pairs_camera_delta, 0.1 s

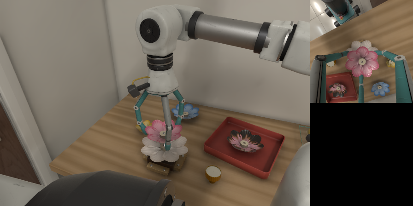R 24 88 599, 6 85 52, -18 -50 84, 88, tips 0 -50 200, 44 26 200, -44 25 200. Camera 487, -4 -85 -52

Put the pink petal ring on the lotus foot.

position x=+1 y=+20 z=+12 grip=-2 thumb thumb_x=+0 thumb_y=+2 thumb_z=+0 index index_x=+0 index_y=-1 index_z=+0 middle middle_x=+0 middle_y=-1 middle_z=+0
